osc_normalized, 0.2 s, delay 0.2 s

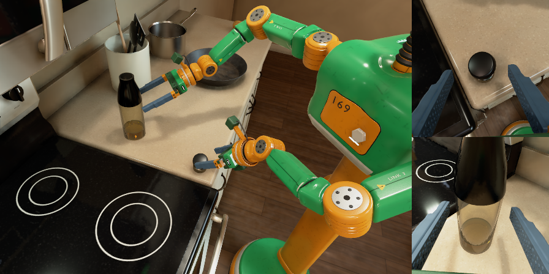R 459 -444 137, 92 -4 -38, -6 -100 -2, 80. L 343 -197 77, 27 -64 -72, -93 -37 -2, 72. Camera 616 249 680, -35 -61 -71, -90 43 8

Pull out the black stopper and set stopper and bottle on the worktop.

[-0.072, 0.008, 0.037, 0.000, 0.000, 0.000, -1.00, -0.021, 0.054, 0.069, 0.000, 0.000, 0.000, -0.81]
